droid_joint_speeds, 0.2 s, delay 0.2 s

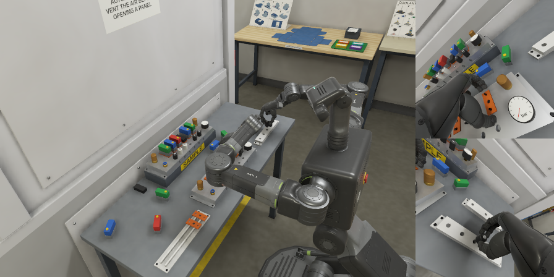R joints 123 89 -110 125 71 -65 39, 432 -379 70, 0 0 -100, 100 0 0, 13, tips 15 34 123, 24 63 125, 6 62 124, -10 42 56, -22 42 51. L joints 97 3 -89 94 53 -92 91, 492 -98 46, -1 0 -100, -100 -2 1, 67, tips 15 -6 124, 24 -87 125, 6 -88 125, -10 -41 66, -22 -39 59. Torso joints 213. Base. Camera -56 893 970, 46 -66 -60, -84 -53 -6

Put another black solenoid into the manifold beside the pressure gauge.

[-0.04, -0.45, 0.15, 0.29, -0.13, -0.25, 0.78, 1.00, 0.000, 0.000, 0.000, 0.000, 0.000, 0.000, 0.000, 0.000, 0.000, 0.000, 0.000, 0.000, 0.000, 0.000, 0.000, 0.09, 0.25, 0.14, 0.34, 0.12, -0.16, 0.01, 0.25, 0.000, 0.008, 0.000, 0.000, -0.007, 0.000, 0.000, -0.007, 0.000, 0.000, 0.000, 0.000, 0.000, 0.000, 0.000, 0.000, 0.000, 0.000, 0.00]
